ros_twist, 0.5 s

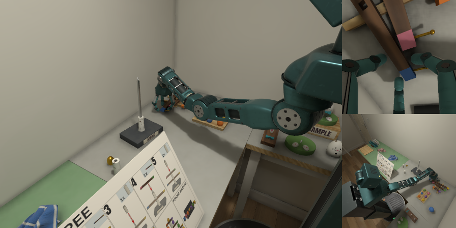R 718 -156 26, 9 -4 -100, -74 67 -9, 50, tips 0 -34 152, 29 16 153, -29 17 153. Base. Camera 32 612 617, 54 -66 -53, -77 -64 1

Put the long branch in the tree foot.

twist: {linear: {x: 0.000, y: -0.018, z: -0.001}, angular: {x: 0.10, y: 0.05, z: 0.01}}
gripper: {position: 0.050}
thumb: {thumb_x: 0.000, thumb_y: 0.000, thumb_z: 0.000}
index: {index_x: 0.000, index_y: 0.000, index_z: 0.000}
middle: {middle_x: 0.000, middle_y: 0.000, middle_z: 0.000}
cmd_vel: {linear: {x: 0.000, y: 0.000}, angular: {z: 0.000}}
